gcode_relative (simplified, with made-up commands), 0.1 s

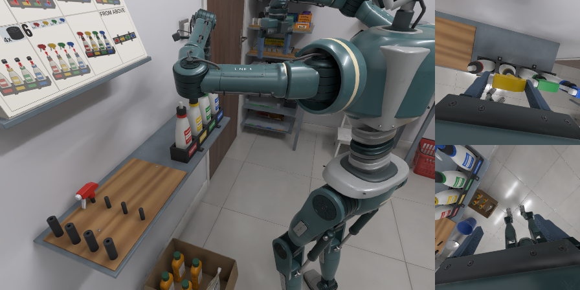R 411 69 355, 0 0 -100, 0 -100 0, 110. L 496 369 276, 19 18 -96, 64 -77 -2, 74. Base. Camera -355 739 611, 72 -41 -56, -49 -87 1

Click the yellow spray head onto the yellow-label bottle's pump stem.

T2 G91 G1 X-0.6 Y0.2 Z-7.4 A0.0 B0.0 C-0.3 S62.3
